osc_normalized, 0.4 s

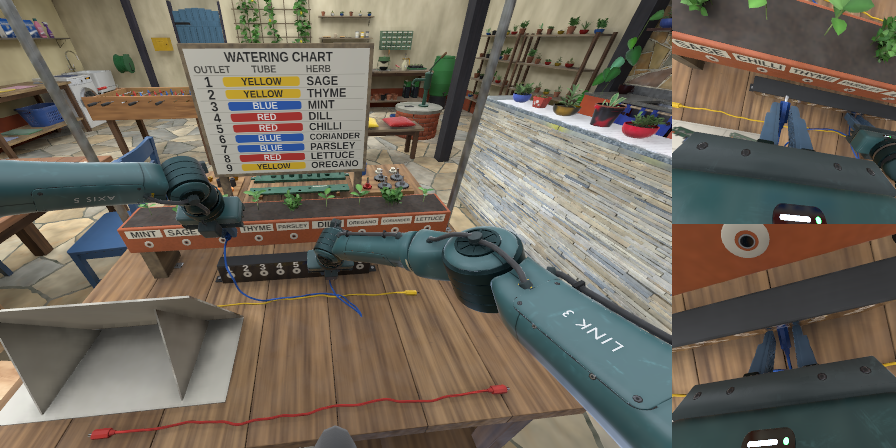R 649 18 43, 50 5 -86, 9 -100 0, 25. L 598 246 218, 51 5 -86, 9 -100 -1, 13. Base. Head 0 35. Camera 117 0 581, 82 0 -58, 0 -100 0

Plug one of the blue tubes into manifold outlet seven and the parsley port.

[-0.038, -0.004, 0.071, 0.000, 0.000, 0.000, 0.54, 0.000, 0.000, 0.000, 0.000, 0.000, 0.000, 1.00, 0.000, 0.000, 0.000, 0.000, 0.000]
